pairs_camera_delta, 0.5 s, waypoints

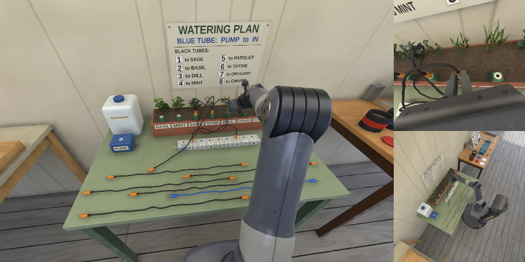R 177 -118 821, -26 9 96, 93 -24 27, 11. Base. Head -6 41. Camera 609, 0 -75 -66

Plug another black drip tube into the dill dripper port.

position x=+0 y=+9 z=+7 rotation rx=-0.2 ry=+0.0 rz=+0.0 grip=-11 | base forward=+0 left=+0 turn_left=+0.0
